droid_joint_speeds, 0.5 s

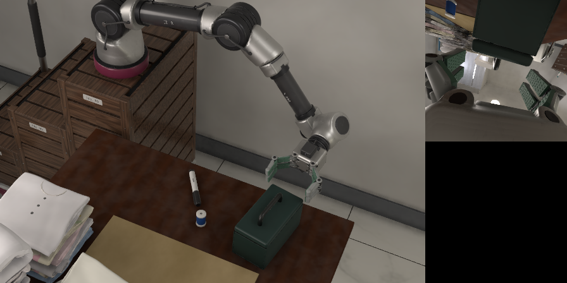R joints 4 71 68 -78 87 -40, 955 -385 136, -19 -97 -17, 98 -19 1, 112. Camera 1234 -1533 1419, -29 66 -70, 90 43 3

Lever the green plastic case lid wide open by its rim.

[0.04, 0.04, -0.01, -0.03, -0.03, 0.02, 0.00]
